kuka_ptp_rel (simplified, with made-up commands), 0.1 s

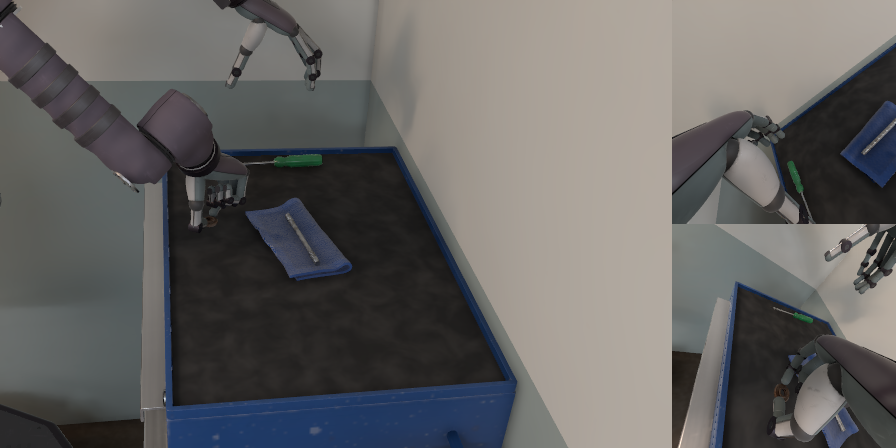R joints -46 25 -58 119 -123 -43 71, 560 -128 47, 0 0 -100, 54 84 0, 9, tips 16 23 122, 17 58 123, 6 37 68, -9 35 60, -22 34 53. L joints -4 28 32 90 -61 55 55, 674 59 205, 0 0 -100, -100 0 0, 114, tips 15 24 137, 21 -109 141, 4 -109 141, -13 -110 136, -28 -111 118. Torso joints 521. Camera 506 -1236 763, 19 82 -54, 98 -18 7

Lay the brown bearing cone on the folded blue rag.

R: PTP_REL {A1 0.94, A2 3.16, A3 1.20, A4 -3.44, A5 1.70, A6 -0.50, A7 1.99}
R: GRIP(0.0)
